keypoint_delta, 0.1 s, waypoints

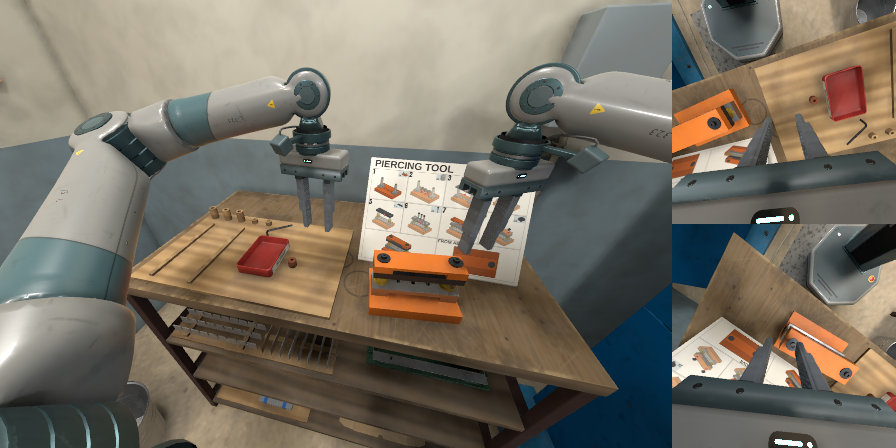R 280 281 350, 1 100 -1, -97 0 -26, 42. L -41 285 432, 1 100 0, -93 1 36, 42. Base. Head 22 33. Camera 463, 0 55 83, 100 0 0

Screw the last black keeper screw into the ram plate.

R478518505498501503499501499 L435496524494499485502500517 B500500500 E499500
